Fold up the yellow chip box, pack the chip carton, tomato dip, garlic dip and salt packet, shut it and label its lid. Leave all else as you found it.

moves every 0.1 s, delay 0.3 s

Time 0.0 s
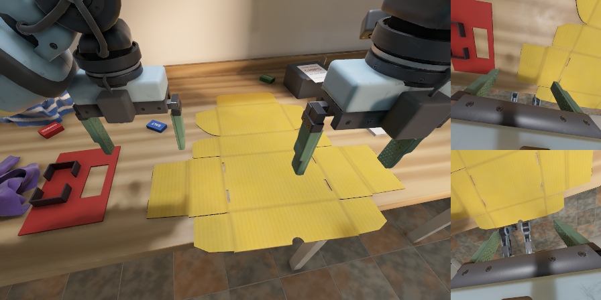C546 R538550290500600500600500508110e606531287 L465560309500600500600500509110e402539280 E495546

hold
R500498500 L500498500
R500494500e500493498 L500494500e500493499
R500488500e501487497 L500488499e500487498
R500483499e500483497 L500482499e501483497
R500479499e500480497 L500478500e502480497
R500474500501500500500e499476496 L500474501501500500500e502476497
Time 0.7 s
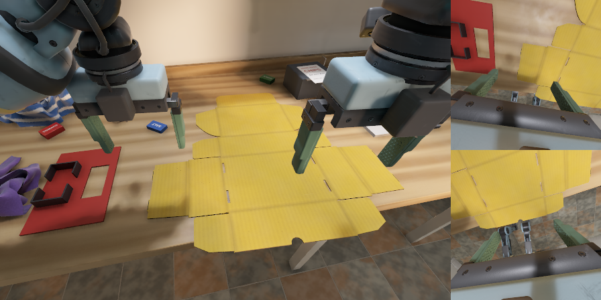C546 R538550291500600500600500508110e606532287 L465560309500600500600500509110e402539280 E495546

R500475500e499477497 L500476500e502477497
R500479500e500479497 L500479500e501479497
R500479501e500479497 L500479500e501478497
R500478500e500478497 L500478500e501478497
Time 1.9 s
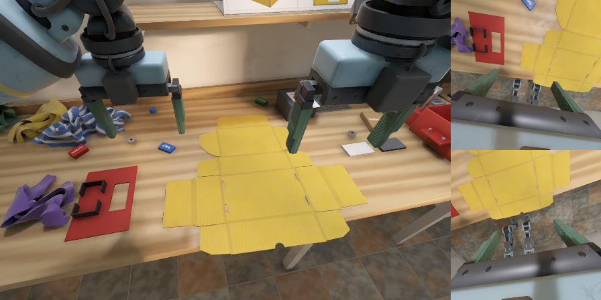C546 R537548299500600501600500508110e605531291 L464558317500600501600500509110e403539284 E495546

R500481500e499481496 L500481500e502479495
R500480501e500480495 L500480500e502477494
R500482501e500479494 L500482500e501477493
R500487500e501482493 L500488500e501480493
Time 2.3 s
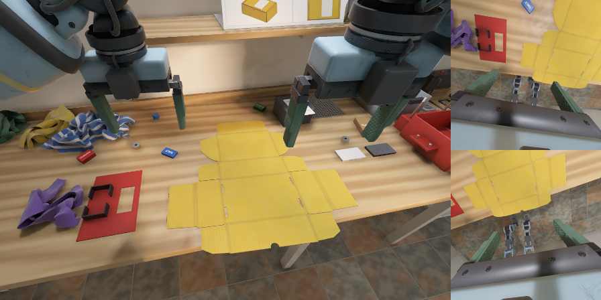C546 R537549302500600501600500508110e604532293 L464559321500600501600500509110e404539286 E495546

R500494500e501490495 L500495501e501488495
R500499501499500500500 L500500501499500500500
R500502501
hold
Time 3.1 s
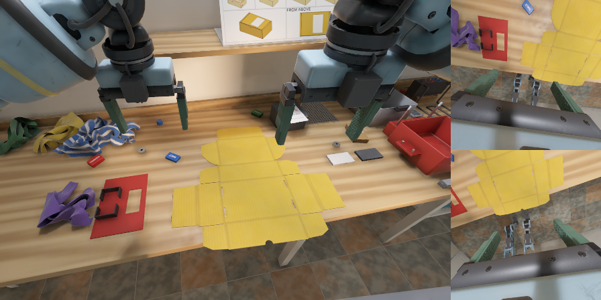C546 R536554308500600500600500508110e604535296 L464564327500600500600500509110e404540289 E495546

B509489500
B515482500
B520476500
B524471500
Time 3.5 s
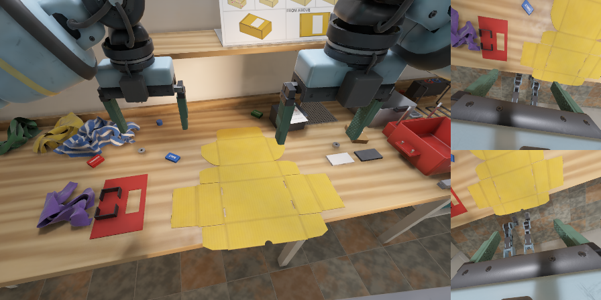C546 R537554308500600500600500508110e604535296 L464564327500600500600500509110e404540289 E495546

B527469500
B528468500
B526469500
B524472500
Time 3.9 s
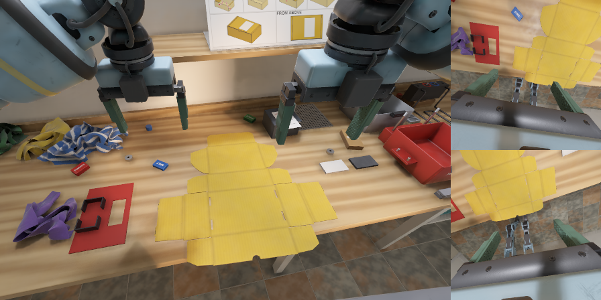C546 R536554308500600500600500508110e602534294 L464564327500600500600500509110e402540287 E495546

B520477500
B515482500
B509489500
hold
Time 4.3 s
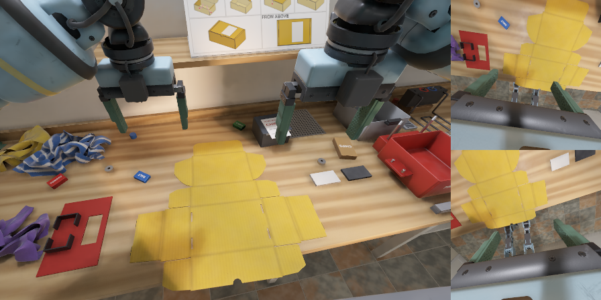C546 R536554308500600500600500508110e602534294 L463564327500600500600500509110e402540287 E495546

hold
hold
hold
hold
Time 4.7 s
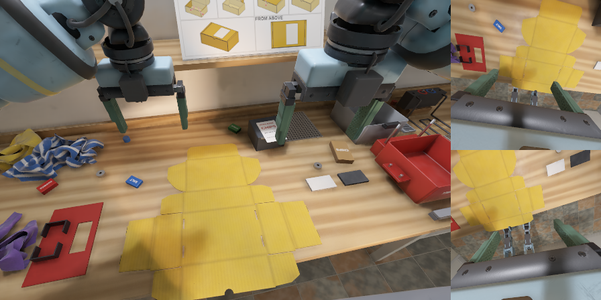C546 R536554308500600500600500508110e604534296 L463564327500600500600500509110e403540289 E495546

hold
hold
hold
hold
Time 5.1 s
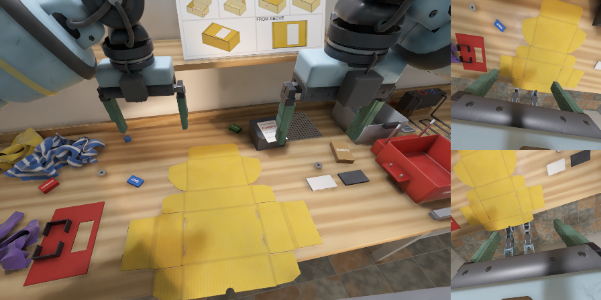C546 R536554308500600500600500508110e604534296 L464564327500600500600500509110e404540289 E495546

hold
E502500
E511500
E522499
E523499
hold
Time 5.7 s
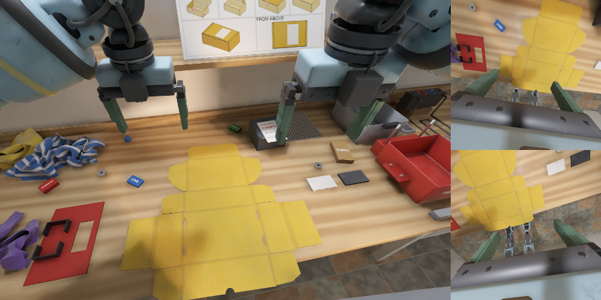C546 R537554308500600500600500508110e604534296 L464564327500600500600500509110e404540289 E495546

hold
hold
hold
hold
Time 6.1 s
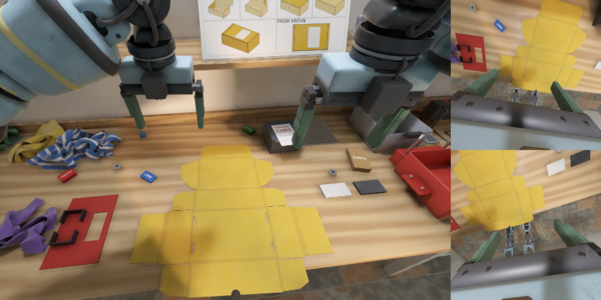C546 R543554305500600500600500500110e609534287 L472564330500600500600500500110e409540297 E499546

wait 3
R498501498499500501500
R494502496498501503500
R490503493497501505500e501499499
R486504490495502506500e501499499
R483504487493503508500e502501499
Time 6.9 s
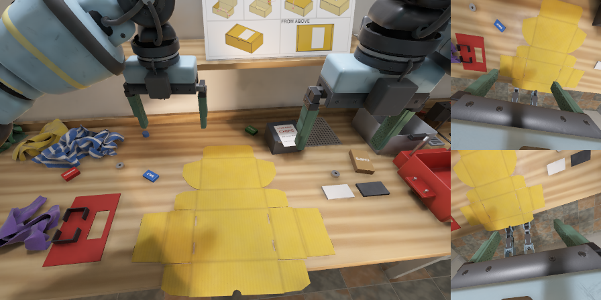C546 R543554304499600500600501499110e610535286 L473564330500600500600500500110e410540297 E500546

R480504484491503510500e502502499
R477504481489505511500e502503499
R474502477487506512500e502502499
R471500474485508513500e502503499
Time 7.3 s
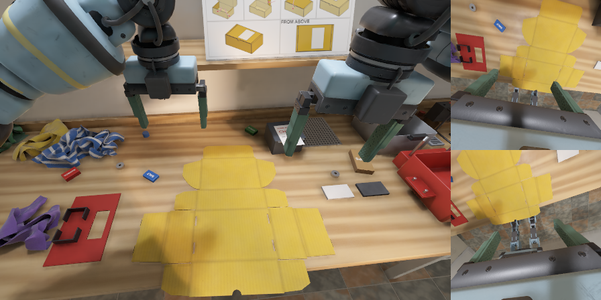C546 R537556300490599492599510496110e610535286 L473564330500600500600500500110e410540298 E500546

R470496472482510513500e502503499
R469492470479511514500e503503498
R468488470476512514500e504504498
R468483471473514513500e504504498
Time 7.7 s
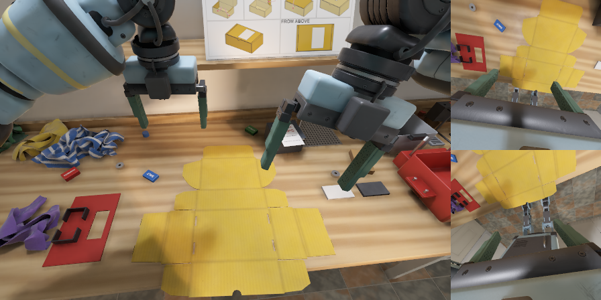C546 R528557292474594478596523486110e611536285 L473564330500600500600500500110e410540297 E500546

R469478474471516512500e503504498
R470475478468517510500e504505498
R471472484465519509500e502505498
R472470491464520507500e504504497
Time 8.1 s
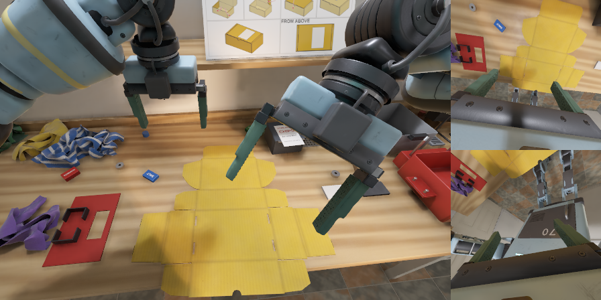C546 R514553279451576456586532460110e612537285 L473564330500600500600500500110e410540297 E500546

R475471498462520505500e504504497
R477473507460520504500e503505498
R479476515459521502500e504506498
R482481521459521500500e504505497
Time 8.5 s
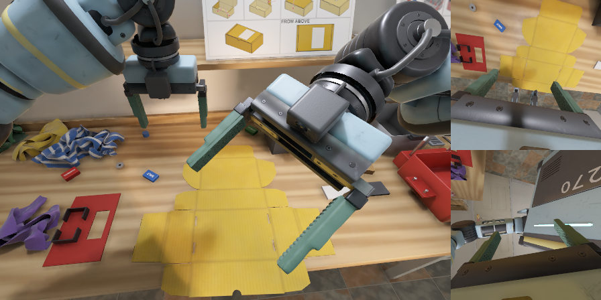C546 R501541270428542444566515426110e613538284 L473564330500600500600500500110e410540297 E500546

R485488526460520499500e504504497
R488496531461520498500e505504497
R491504534461520497500
R494510533462519496500
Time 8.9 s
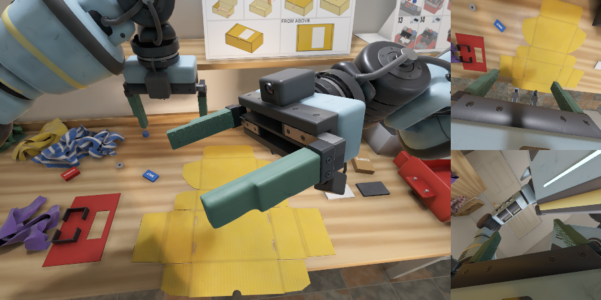C546 R490529276409504458537460416110e614540283 L473564330500600500600500500110e410540297 E500546

R497517532464518495500
R500522530467518494500
R502526527469517494500
R504528523472515494500
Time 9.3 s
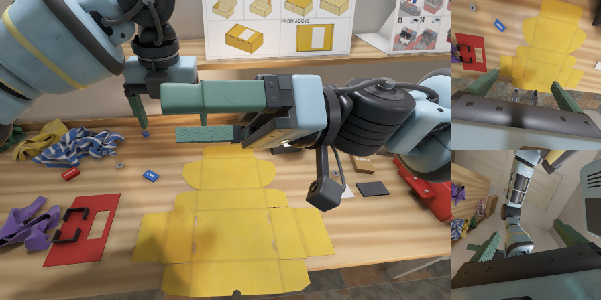C546 R486530290401492489513416447110e616542282 L473564330500600500600500500110e410540297 E500546

R506529520474514494500e503502498
R507528516477513494500e502503499
R507526511480511494500
R507523508484509495500
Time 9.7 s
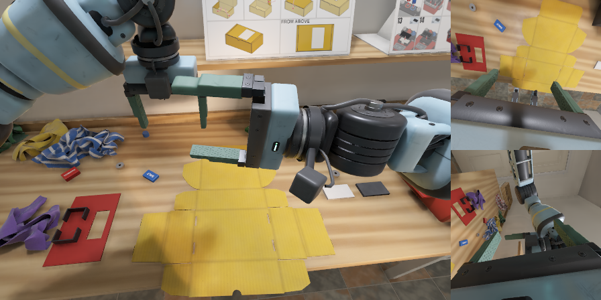C546 R486541302401502516497400492110e617542281 L473564330500600500600500500110e410540298 E500546

R507519506487508496500
R506516504490506497500
R504511503493504497500
R501506501
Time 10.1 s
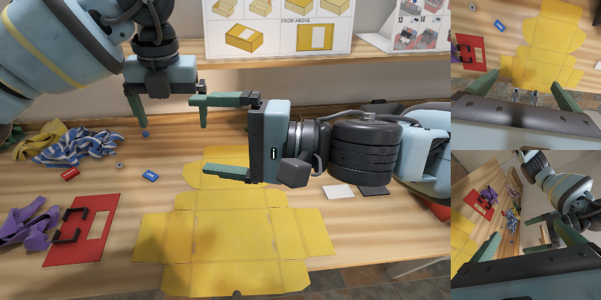C546 R489551307406516529491403522110e617543281 L473564330500600500600500500110e410540297 E500546

R500502500499501499500
hold
hold
hold
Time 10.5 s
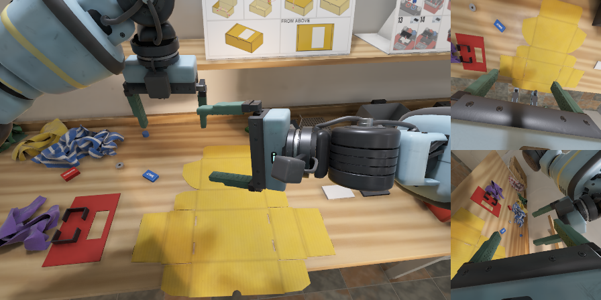C546 R491558309409524534489407536110e618543280 L473564330500600500600500500110e410540297 E500546

L501501500
L502502499499499498500
L505503499499497496500e497501499
L507505498498495494500e495501498
L510506497497494492500e495503498
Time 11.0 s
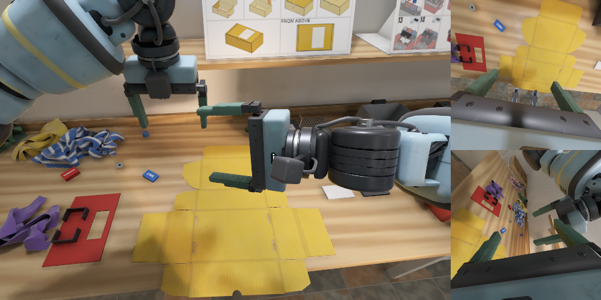C546 R491558309409525534488407536110e618543281 L473564329500600500600500500110e410540297 E500546

L513507496496492490500e494505498
L515507495495490489500e493506498
L516507494493489487500e492507497
L518506494492487485500e490507496
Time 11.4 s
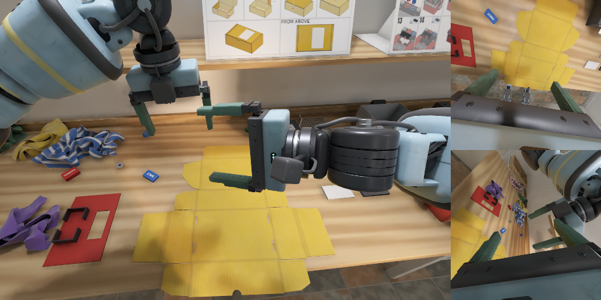C546 R491558309409525534488407536110e618543281 L477567329511599497599490508110e408541297 E500546

L520504494490485484500e490508496
L521503493488483483500e489509495
L522499493486482482500e488509494
L522496494483480481500e487510494
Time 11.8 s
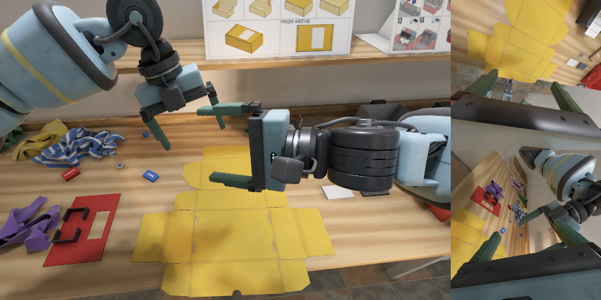C546 R491558309409525534488407536110e618543281 L485570326532594490592472528110e405544296 E500546

L521495496480478481500e486511493
L520491499478477481500e486511492
L518486502476476480500e486510491
L514486506473475480500e485512490
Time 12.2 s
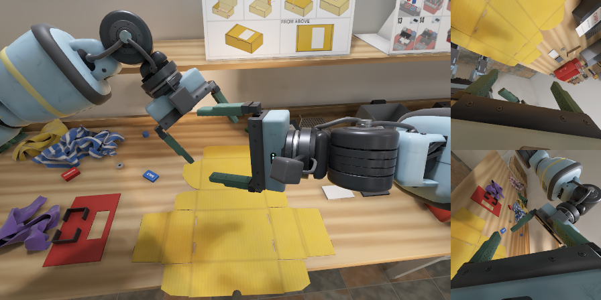C546 R491558309409525534488407536110e618543281 L494569323560578483569460561110e400548293 E500546

L509484511471474480500e484511489
L505484516469474479500e484511489
L501483521467473479500e485511489
L496485524465474479500e486511488
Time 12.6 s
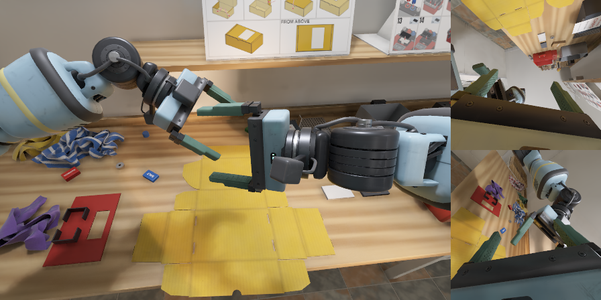C546 R491558309409525534488407536110e618543281 L502563325586550486529476593110e394552290 E500546

L493484521462476478500e486508488
L494483512459481478500e487505489
L498484501459487479500e490502491
L500485495459491481500e492500493
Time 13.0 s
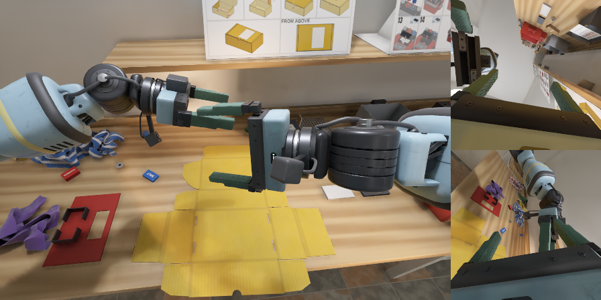C546 R491558309409525534488407536110e618543281 L501556334598517506490525596110e387557285 E500546

L499491494460493483500e493500494
L498497496460493485500
L497501498461493487500
L496507498462493489500
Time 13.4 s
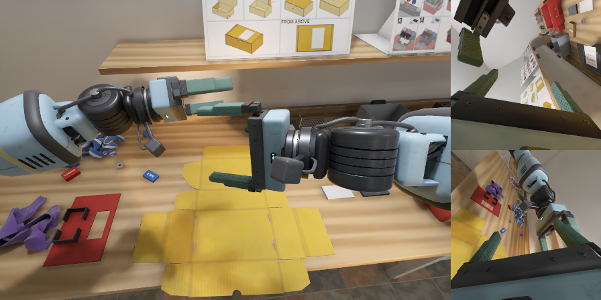C546 R491558309409525534488407536110e618543281 L500550335598498520488575565110e383558281 E500546

L495512497463493490500
L495515497465493491500
L495518496466493493500
L495519494469494495500
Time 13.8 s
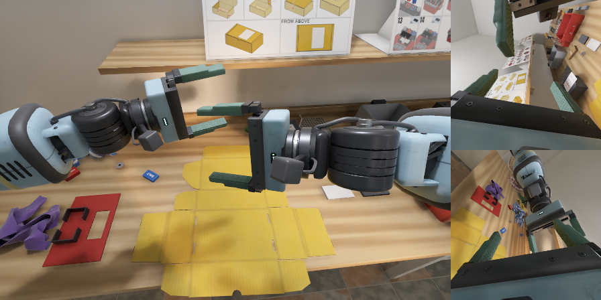C546 R491558309409525534488407536110e618543281 L499551333593495535505600502110e380557278 E500546

L495520493472494496500e495500495
L496520491474494497500
L497519491476495497500
L497517491479496498500
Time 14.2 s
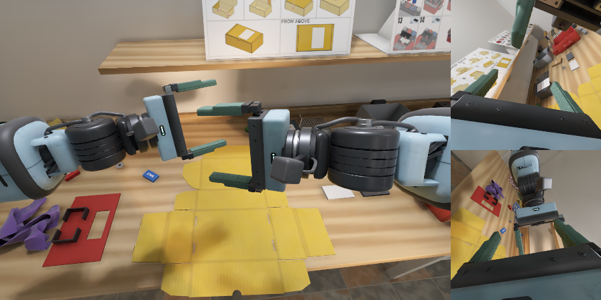C546 R491558309409525534488407536110e618543281 L496559331589506545517588455110e377556276 E500546

L496516492483497499500
L497512493487497500500
L498510494490497500500
L499507495493498500500
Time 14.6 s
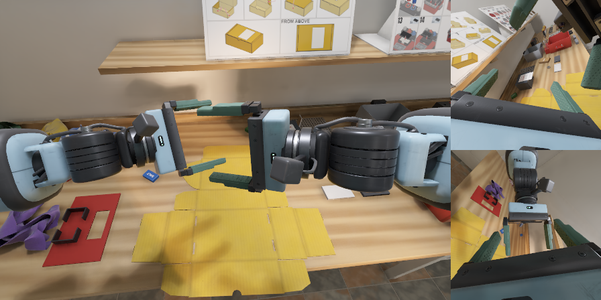C546 R491558309409525534488407536110e618543281 L495567327586519547524566429110e375556274 E500546

L499504497496499500500
hold
hold
R500502499499500500460 L500501501499500500460
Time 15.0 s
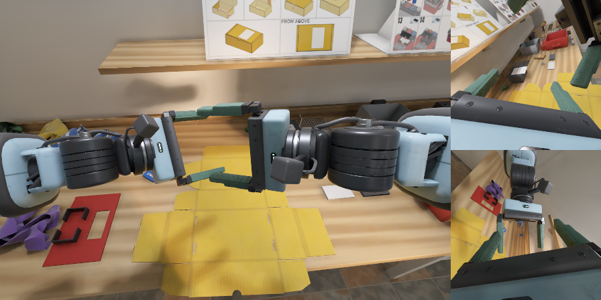C546 R491558309409525534488407536110e618543281 L494571325585525547527555421110e375556273 E500546

R502512496495503496460 L501507502493496500460
R504523493491507491460 L501514503488492500460
R505527491489509489460 L501517504486490501460
R506528491489509489460 L500517504485489501460
R506529491489508489460 L500518504485489501460
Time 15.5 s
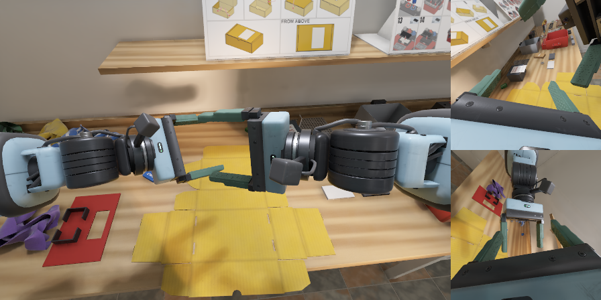C546 R492560308411528535487409539092e617543281 L494573325583527548530551419091e375556274 E500546

R506529490489508489460 L500518504486490501460
R506528490489509488466 L501517503486490501466
R507528489489509488500 L500518503485489501500
R507528489489508489500 L500518503485489501500
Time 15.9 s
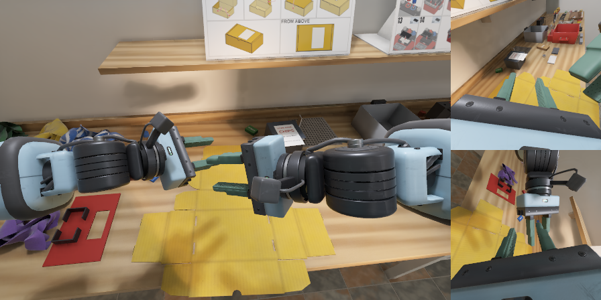C546 R494573304422548540479420556034e614542284 L494580327575539553542533416034e379561277 E500546

R507528490488508489500 L501517503485490501500
R506527490488509489500e481496511 L501517503485490501500
R506527489489509489500 L500518502486490501500
R507527488489508488500 L500518502486489500500
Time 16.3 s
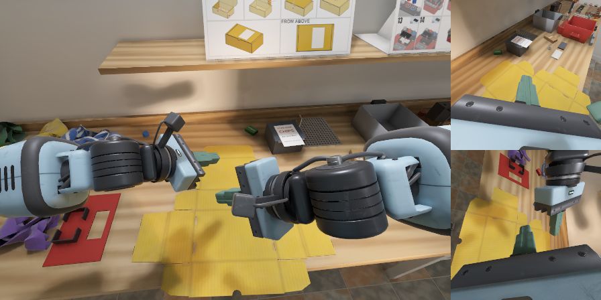C546 R497585300437567539475435571000e608542288 L494588329566552554555515418000e383564280 E500546

R507528488489508488500 L501518502485489500500
R507527489489508489500 L500517502485490501500
R507527488488508489500 L500517502485490501500
R507526488489509489500 L501517501485490501500
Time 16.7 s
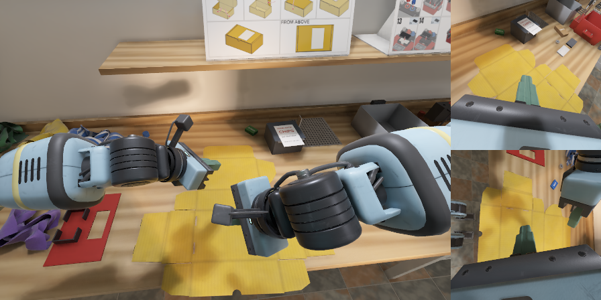C546 R500598295455583533476453585000e600542293 L494597330557565551568498426000e388566283 E500546

R506526488489509489500 L501517501486490501500e512501508
R507526487489508489500e481507507 L501517501486490501500
R507526487489508489500 L500516502485490501500
R507529488489508489500 L501515501485490501500
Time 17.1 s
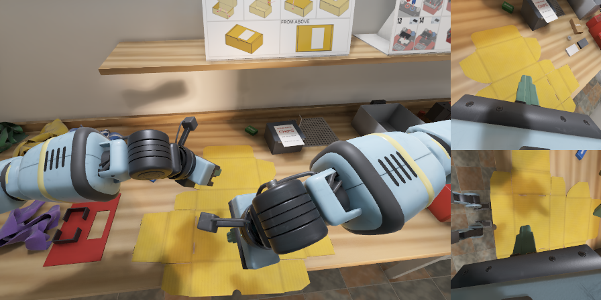C546 R503610290473594523481472594000e591546296 L495604331549576543578483440000e394568286 E500546

R506533488489508490500 L501517501485489501500
R504537491492506492500 L501517501486489501500
R503538495496503495500 L501516501486490500500
R502524497 L501517501485490500500
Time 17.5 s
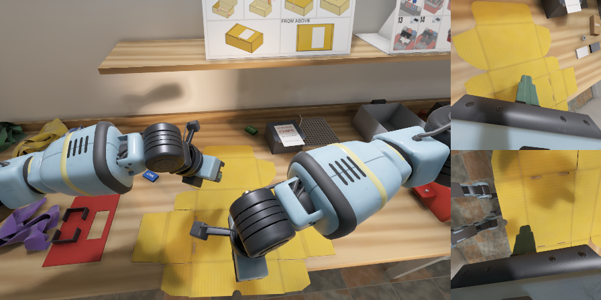C546 R506622284491599508490491599000e583550299 L495611331542585531587472458000e399569289 E500546

R500507499500500500500 L502518500485490501500
L501520500486490501500
L501525500486490501500
L501532500489492501500e512511500
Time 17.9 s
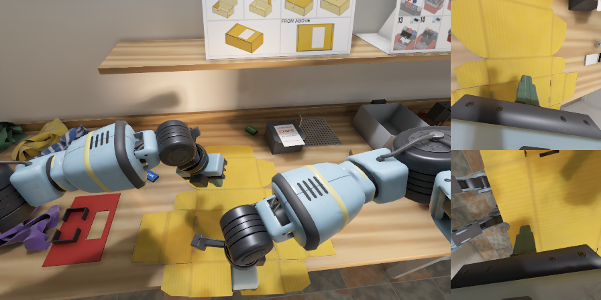C546 R507636281500600500496500600000e579560298 L495619331538591518592466480000e404572290 E500546

L501535500493495500500e510512498
L500524500496497500500
hold
R500501500 L500500500
